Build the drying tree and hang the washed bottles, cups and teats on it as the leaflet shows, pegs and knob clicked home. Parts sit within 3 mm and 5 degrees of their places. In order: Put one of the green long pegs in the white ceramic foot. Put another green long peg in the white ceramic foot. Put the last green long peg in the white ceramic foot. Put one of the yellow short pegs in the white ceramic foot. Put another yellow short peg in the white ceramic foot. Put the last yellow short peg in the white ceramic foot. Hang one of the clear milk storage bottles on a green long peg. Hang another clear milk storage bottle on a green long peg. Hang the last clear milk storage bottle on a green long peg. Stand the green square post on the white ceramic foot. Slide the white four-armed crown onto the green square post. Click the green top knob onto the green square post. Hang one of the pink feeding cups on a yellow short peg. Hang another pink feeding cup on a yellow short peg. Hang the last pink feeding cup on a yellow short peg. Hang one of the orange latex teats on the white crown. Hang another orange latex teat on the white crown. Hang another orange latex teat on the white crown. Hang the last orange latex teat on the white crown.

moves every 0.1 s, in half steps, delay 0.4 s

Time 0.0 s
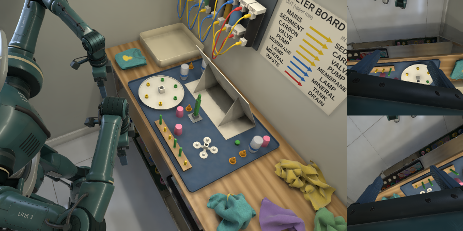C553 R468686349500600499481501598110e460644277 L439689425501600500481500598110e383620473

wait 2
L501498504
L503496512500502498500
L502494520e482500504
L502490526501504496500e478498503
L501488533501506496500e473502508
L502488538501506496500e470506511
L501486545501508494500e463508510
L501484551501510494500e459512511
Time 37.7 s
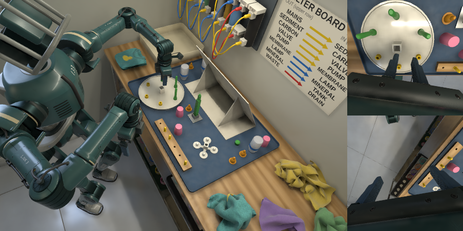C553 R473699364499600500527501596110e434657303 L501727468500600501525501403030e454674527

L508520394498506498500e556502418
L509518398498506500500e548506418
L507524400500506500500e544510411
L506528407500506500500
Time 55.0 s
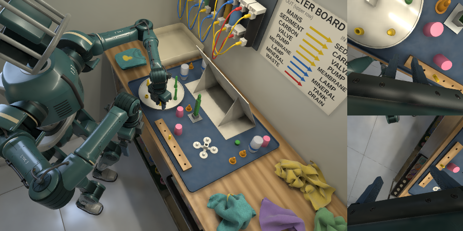C553 R473699364499600499527501596110e433657303 L500734432507600507568500427030e478676499

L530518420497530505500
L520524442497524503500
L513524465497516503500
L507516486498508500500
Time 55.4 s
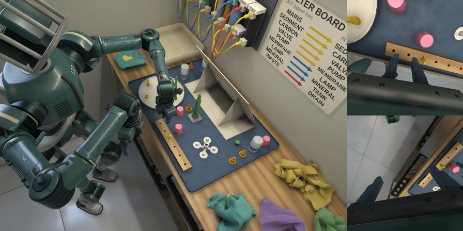C553 R473699364499600499527501596110e434656303 L506735414504600502549500413030e483677486

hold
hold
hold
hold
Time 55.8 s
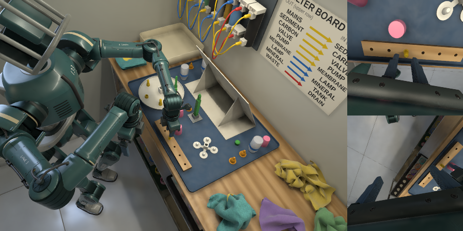C553 R473699364499600500527501596110e433656303 L511740401500600500532500405030e486680472

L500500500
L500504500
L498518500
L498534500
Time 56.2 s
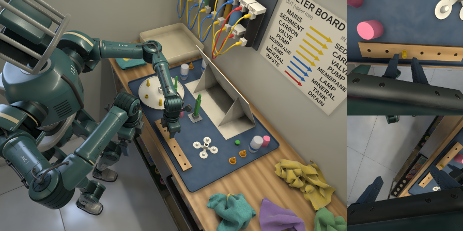C553 R473699364499600500527501596110e433657303 L511741401500600500532500405030e486681472

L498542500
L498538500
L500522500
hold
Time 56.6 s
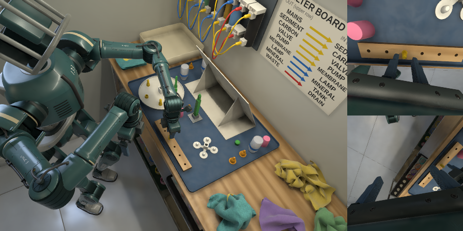C553 R473699364499600500527501596110e433657303 L511743401500600500532500405030e486682472

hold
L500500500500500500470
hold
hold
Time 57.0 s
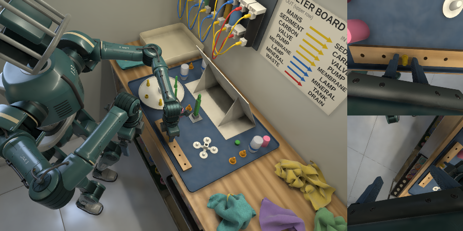C553 R473699364499600500527501596110e433657303 L511750401500600500532500405030e485685472

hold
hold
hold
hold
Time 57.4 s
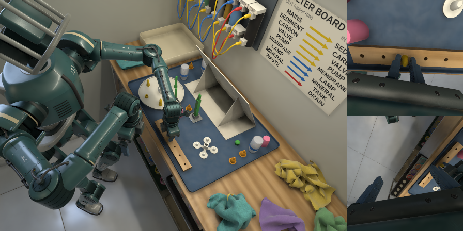C553 R473699364499600500527501596110e433657303 L511750401500600500532500405016e485685472

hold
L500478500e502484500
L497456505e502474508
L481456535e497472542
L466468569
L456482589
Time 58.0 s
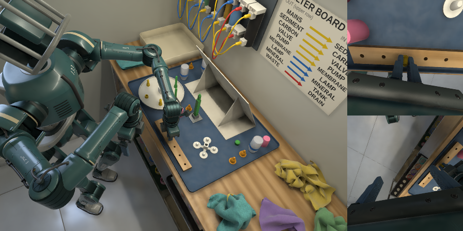C553 R473699364499600500527501596110e433657303 L511749401500600500532500405011e485685472

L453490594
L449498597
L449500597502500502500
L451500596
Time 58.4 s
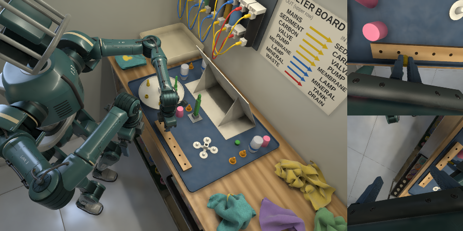C553 R473699364499600500527501596110e433657303 L506741411501600499532499405011e484680481

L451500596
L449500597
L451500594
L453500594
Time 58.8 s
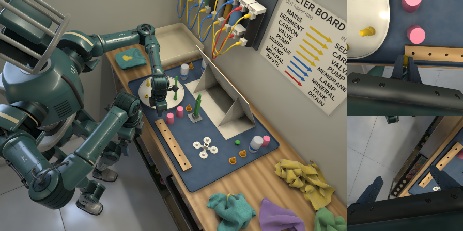C553 R473699364499600500527501596110e433657303 L496740431501600500532500405011e476679502

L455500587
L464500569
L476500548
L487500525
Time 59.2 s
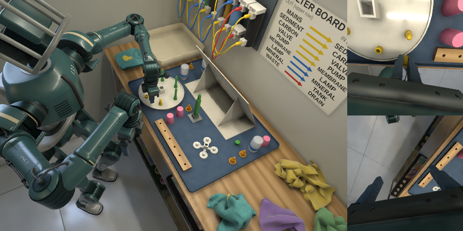C553 R473699364499600500527501596110e433657303 L485740452501600500532500405011e461678521

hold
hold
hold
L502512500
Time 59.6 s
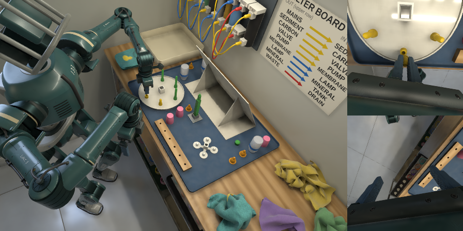C553 R473699364499600500527501596110e433657303 L479740466501600500532500405011e444677533

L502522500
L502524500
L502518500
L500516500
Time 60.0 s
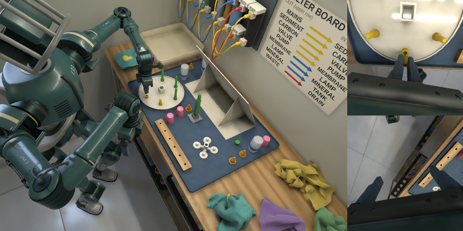C553 R473699364499600500527501596110e433657303 L479740466501600501532500405011e444677533

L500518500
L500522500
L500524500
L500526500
